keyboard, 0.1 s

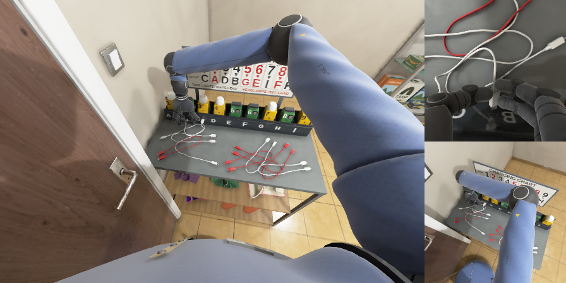R -157 671 663, -2 100 -1, -99 -2 12, 4, tips 0 -15 158, 15 8 161, -15 15 161. Base. Camera 712, 0 79 62, 100 0 0

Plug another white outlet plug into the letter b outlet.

> w1 x4
